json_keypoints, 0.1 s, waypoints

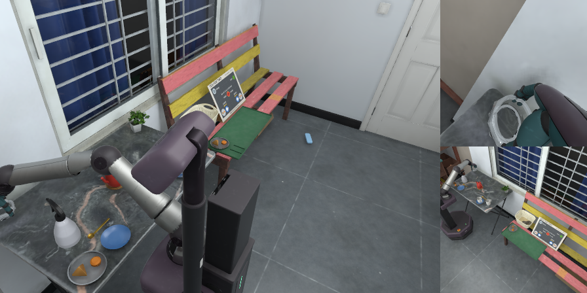R 765 216 807, 0 0 -100, 98 17 0, 82, tips 15 0 124, 23 97 125, 6 98 125, -10 42 56, -22 42 51. Base. Camera -280 528 1771, 33 -72 -62, -88 -46 7
{"arm": {"points": [764.5, 216.3, 927.1, 714.4, 207.3, 807.1, 814.6, 225.1, 807.1], "thumb": [15.1, 0.4, 124.3], "index": [23.4, 96.8, 125.1], "middle": [6.2, 97.5, 125.2], "ring": [-9.9, 42.2, 56.2], "little": [-21.8, 41.7, 50.8]}, "base": [0.0, 0.0, 0.000]}

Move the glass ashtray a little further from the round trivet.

{"arm": {"points": [764.7, 216.6, 910.5, 721.8, 209.0, 790.5, 808.0, 224.3, 790.6], "thumb": [15.9, 22.9, 124.2], "index": [22.6, 86.0, 126.6], "middle": [5.6, 84.9, 125.1], "ring": [-10.0, 42.4, 56.2], "little": [-21.2, 40.9, 51.2]}, "base": [-0.4, -0.1, 0.000]}
